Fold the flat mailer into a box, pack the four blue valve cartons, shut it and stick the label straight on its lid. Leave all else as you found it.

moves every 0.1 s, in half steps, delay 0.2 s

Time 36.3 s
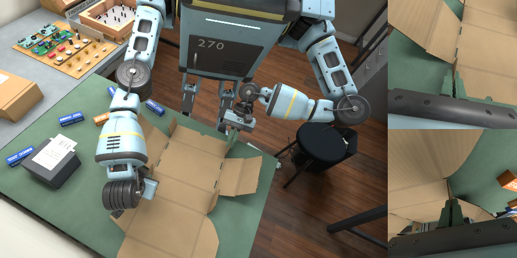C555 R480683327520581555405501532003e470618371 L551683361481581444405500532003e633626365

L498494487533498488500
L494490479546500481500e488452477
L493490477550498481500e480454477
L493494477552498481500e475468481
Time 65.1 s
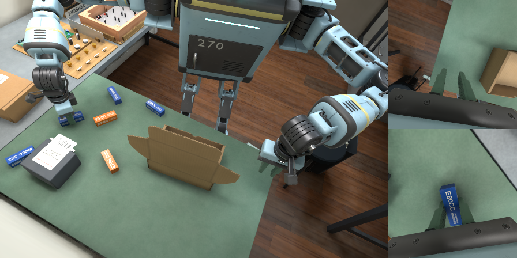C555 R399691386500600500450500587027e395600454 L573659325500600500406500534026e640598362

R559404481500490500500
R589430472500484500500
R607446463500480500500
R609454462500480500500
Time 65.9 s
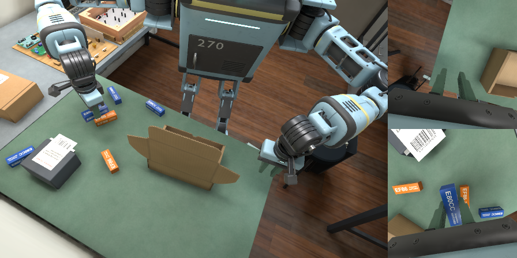C555 R436664375500600500433500575027e396597440 L573659325500600500406500534026e640598362

R617492462500480500500
R618498460501482498500
R620504461501482498500e554494385
R618510460498482499500e566496389
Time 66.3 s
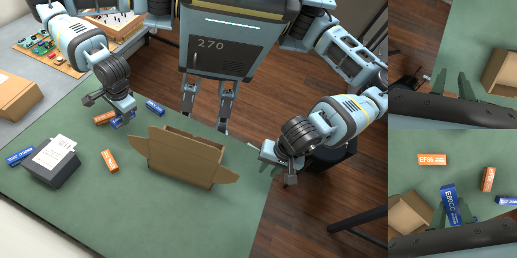C555 R462661366500600500423500564027e403595415 L573659325500600500406500534026e640598362

R620512461498482499500e577502392
R617510462500482500500e585506401
R617512462500482500500e590508409
R620510461499480497500e598510418
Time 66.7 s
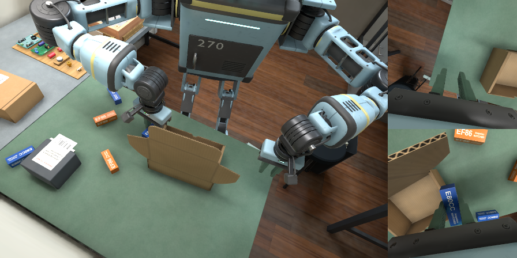C555 R488663358499600500415499553027e420595392 L573659325500600500406500534026e640599362

R618512460499480497500e601512430
R618510460500482500500e606510438
R618512460500482500500e612512446
R610510464498482499500
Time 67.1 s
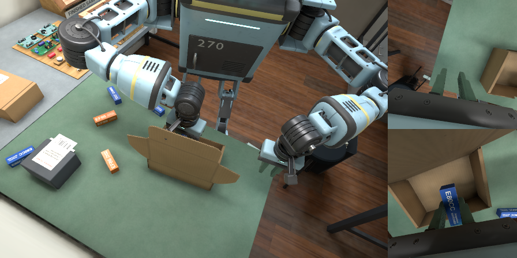C555 R514666350500600501409499541027e443597376 L573659325500600500406500534026e640598362

R569506476
R523502493
R498500499
hold
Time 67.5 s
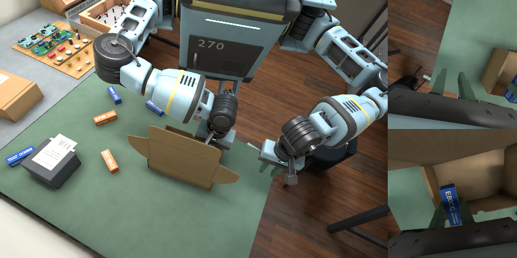C555 R530667345499600500406499533027e458599370 L573659325500600500406500534026e640599362

hold
hold
R499540496
R498580493
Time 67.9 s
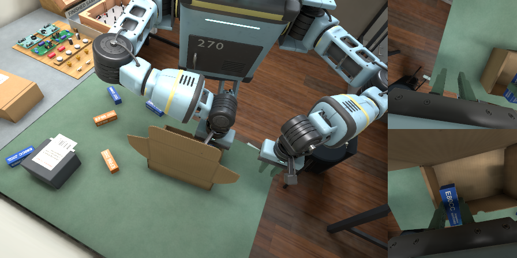C555 R529667345500600500406500533027e457599370 L573659325500600500406500534026e640599362

R497598495
R499588496
R500564500500498500500
R499534502500498500508
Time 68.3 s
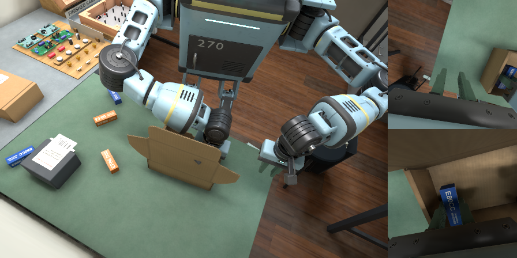C555 R529686344500600500406500533027e460609371 L573660325500600500406500534026e640599362

R500512500
R500504500
hold
hold
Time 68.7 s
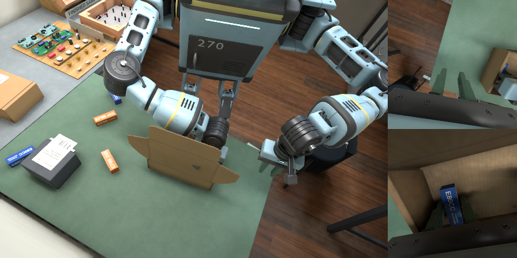C555 R529690344500600500405500533035e460612371 L573659325500600500406500534026e640599362

hold
R500446500
R498394499
R485376501500502500500
R467388510500504500500
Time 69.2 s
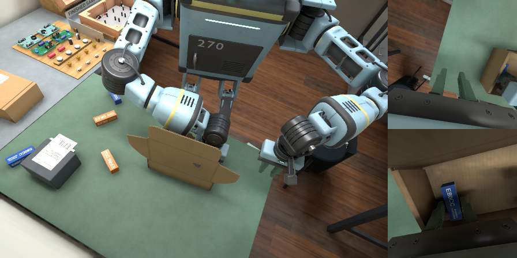C555 R529679344500600500405500533035e458606371 L573659325500600500406500534026e640598362

R437408519498506499500e432440522
R409428527497508501523
R396438529499508502500
R393438531499508502500
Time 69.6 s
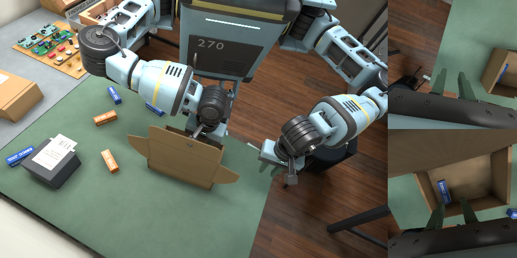C555 R513657349500600498407500537050e444593375 L573659325500600500406500534026e640598362

R395438531497510501500
R395440531497510501500
R394440529499510502500e420472577
R393440526499510504500e430472580
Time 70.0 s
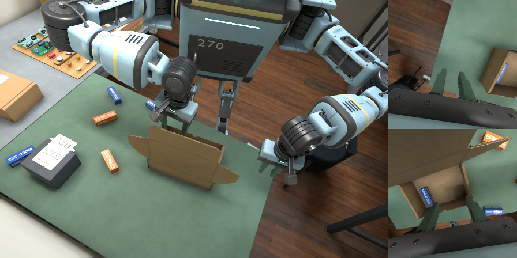C555 R493645354499600496410501543058e423587389 L573660325500600500406500534026e640598362

R394440522499508504500e435480584
R393438518497508501500e446488583
R393438512497510501500e453492581
R391438507499510502500
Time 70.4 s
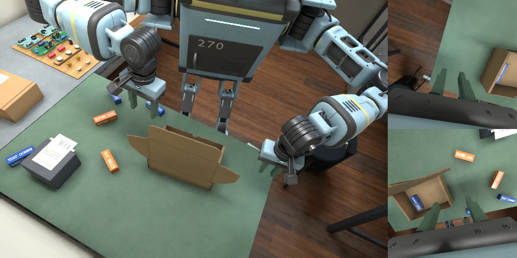C555 R467630360497600494413501550058e409583408 L573659325500600500406500534026e640598362

R388444502499510502500
R387454497497510503500
R383480491497510503500
R380508486499510504500
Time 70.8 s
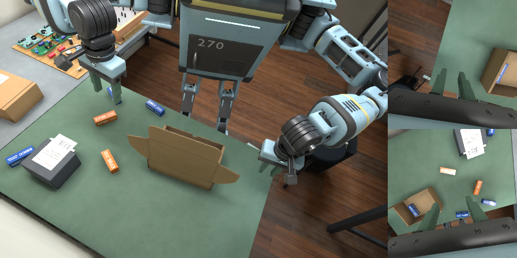C555 R446620360496600493417501555058e401583423 L573660325500600500406500534026e640598362

R386540482499510504500
R397564481497510503500
R404580479497510503500e491520527
R411584477496510505500
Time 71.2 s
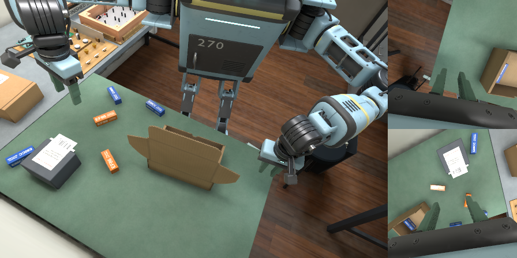C555 R421626356494599492421500561058e398588432 L573659325500600500406500534026e640598362

R413588478496510505500
R414592479497508503500
R413590478497508503500
R411590477497510503500
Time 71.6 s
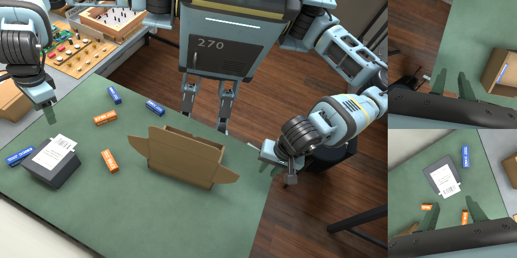C555 R402645351491599490426500567058e397593434 L573659325500600500406500534026e640598362

R413590476497510503500
R415588477497508503500
R415588477497508503500
R419582478497508503500e517524449
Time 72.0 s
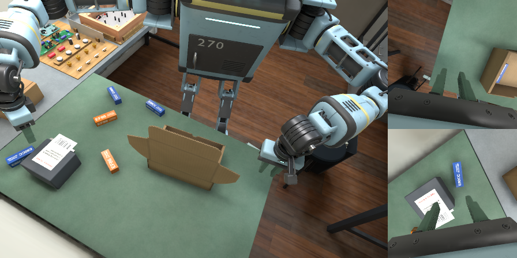C555 R382664347489599490430500572058e399597428 L573659325500600500406500534026e640598362

R451552484
R482518492
R501500496497500501500
hold
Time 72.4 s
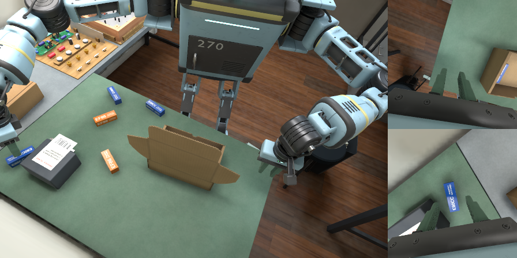C555 R371675344488599489433500574058e401601421 L573659325500600500406500534026e640599362

hold
hold
hold
R498530499500502500488
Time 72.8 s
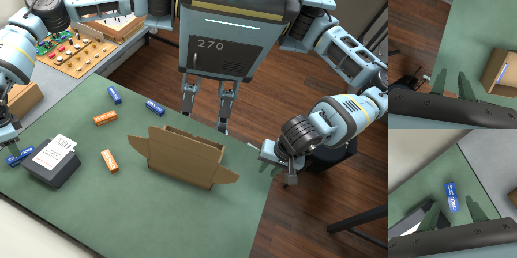C555 R371675344487599489433500574058e401601421 L573659325500600500406500534026e640599362

R499560497
R499574497
R497566497
R498542499
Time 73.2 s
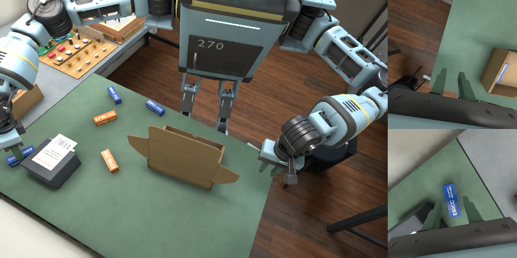C555 R371685343487599489434500575046e403605418 L573660325500600500406500534026e640599362

hold
hold
R500498500500500500478
R500500500
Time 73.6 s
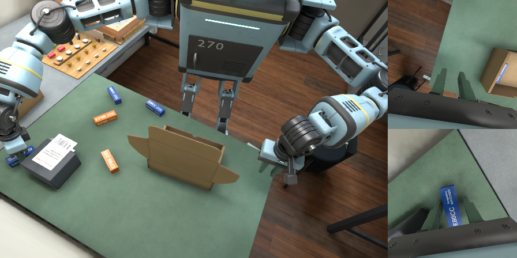C555 R371691343487599489434500575046e404608416 L573659325500600500406500534026e640599362

hold
hold
hold
hold
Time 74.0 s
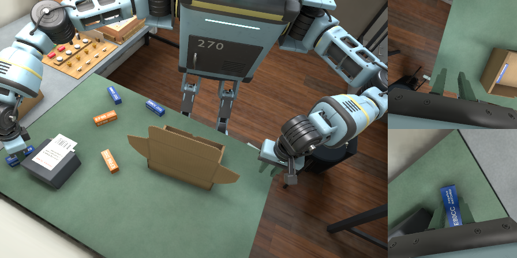C555 R371691343487599489434500575027e404608416 L573659325500600500406500534026e640599362

R503448505
R506396508
R513376513
R529386516
R561408518500496500500
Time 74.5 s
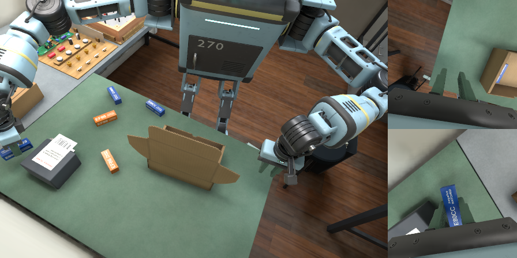C555 R372673345487598488434500575027e400600423 L573659325500600500406500534026e640599362

R592438521500490500500e487476546
R610470523500488500500e491484539
R621492522501488498500
R625504522503486499500
